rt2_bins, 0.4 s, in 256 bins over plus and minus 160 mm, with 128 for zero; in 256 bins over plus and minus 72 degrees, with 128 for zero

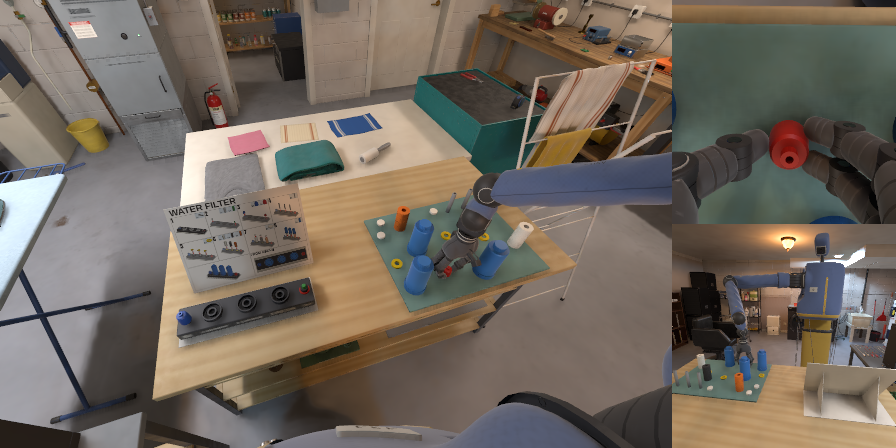R 609 -494 34, 0 0 -100, -9 100 0, 26, tips 0 -24 177, 15 25 178, -15 26 178. Head -9 48. Camera 134 -22 879, 66 -10 -74, -16 -99 0

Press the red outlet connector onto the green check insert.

0 127 128 133 128 128 128 244 128 146 120 128 113 123 128 114 123 128 128
